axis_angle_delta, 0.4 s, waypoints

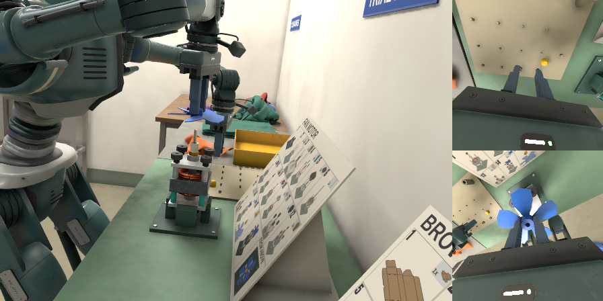R 347 -19 272, 0 1 -100, -19 -98 -1, 25. L 362 261 102, -1 -1 -100, 0 -100 1, 32. Base. Camera 520 -864 421, -12 96 -27, 98 15 11

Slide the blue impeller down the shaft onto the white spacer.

right position: 0.2 -0.2 -1.8; gripper: 0.0
left position: 0.0 0.0 0.1; rotation: 0.28 -0.25 0.93 0.6
base: 0.0 0.0 0.0
